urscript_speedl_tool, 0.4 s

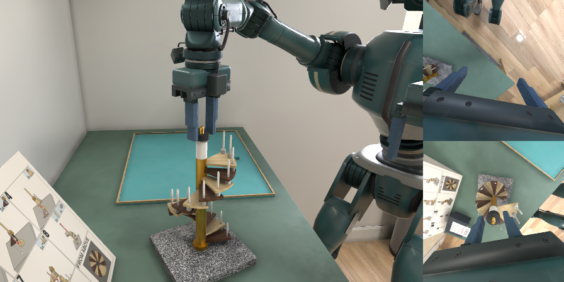R -14 209 578, 0 100 0, 64 1 76, 41. L 352 212 453, 0 100 0, 63 0 -78, 110. Base. Camera 504, 1 37 93, 100 -2 0

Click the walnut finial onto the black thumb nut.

speedl(in_tool([-0.021, 0.014, -0.136, 0.00, -0.01, -0.50]), a=5) # right
rq_move(159) # right
speedl(in_tool([0.000, 0.000, 0.000, 0.00, 0.00, 0.00]), a=5) # left
rq_move(0) # left
set_base([0.000, 0.000, 0.000])
